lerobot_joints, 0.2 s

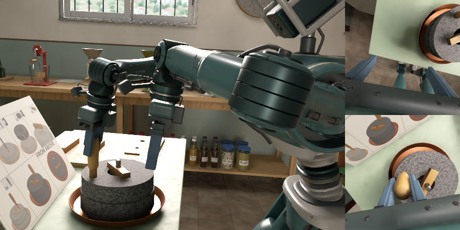R joints 96 -5 -94 53 -92 87 -105, 569 49 177, 17 -5 -98, -29 -96 0, 29. L joints 110 55 -95 123 -82 90 -112, 394 201 230, 14 1 -99, 0 -100 -1, 110. Torso joints 396. Base. Camera 344 883 473, 2 -97 -22, -100 -3 5
{"right_j1.pos": 95.8, "right_j2.pos": -4.9, "right_j3.pos": -94.3, "right_j4.pos": 52.9, "right_j5.pos": -92.2, "right_j6.pos": 87.0, "right_j7.pos": -105.3, "right_grip.pos": 27, "left_j1.pos": 109.5, "left_j2.pos": 54.7, "left_j3.pos": -95.1, "left_j4.pos": 122.9, "left_j5.pos": -82.4, "left_j6.pos": 90.3, "left_j7.pos": -111.9, "left_grip.pos": 100, "t1.pos": 395.9, "forward.pos": 0.0, "left.pos": 0.0, "turn_left.pos": 0.0}

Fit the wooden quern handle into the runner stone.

{"right_j1.pos": 95.4, "right_j2.pos": -4.8, "right_j3.pos": -94.5, "right_j4.pos": 52.9, "right_j5.pos": -92.4, "right_j6.pos": 86.6, "right_j7.pos": -105.2, "right_grip.pos": 0, "left_j1.pos": 109.5, "left_j2.pos": 54.7, "left_j3.pos": -95.1, "left_j4.pos": 122.9, "left_j5.pos": -82.4, "left_j6.pos": 90.3, "left_j7.pos": -111.9, "left_grip.pos": 100, "t1.pos": 395.9, "forward.pos": 0.0, "left.pos": -0.1, "turn_left.pos": 0.0}
